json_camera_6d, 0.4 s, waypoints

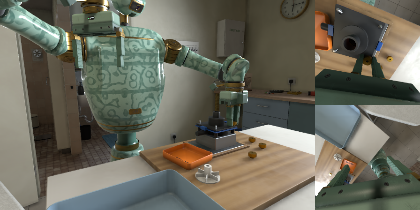R -155 -111 508, 2 99 16, -97 -2 23, 110. L 288 66 734, 2 99 16, 83 -10 55, 24. Base. Camera 309, -2 -99 -17
{"right": {"position": [-0.155, -0.111, 0.508], "rotation": [-0.228, 0.162, -0.960, -0.974, -0.019, 0.228], "gripper": 0.110}, "left": {"position": [0.288, 0.066, 0.734], "rotation": [-0.559, -0.126, 0.820, 0.829, -0.103, 0.549], "gripper": 0.024}, "base": [0.000, 0.000, 0.000]}

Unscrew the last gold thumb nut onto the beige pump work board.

{"right": {"position": [-0.154, -0.111, 0.507], "rotation": [-0.226, 0.161, -0.961, -0.974, -0.021, 0.225], "gripper": 0.110}, "left": {"position": [0.288, 0.066, 0.733], "rotation": [-0.997, 0.008, 0.075, 0.073, -0.162, 0.984], "gripper": 0.000}, "base": [0.000, 0.000, 0.000]}
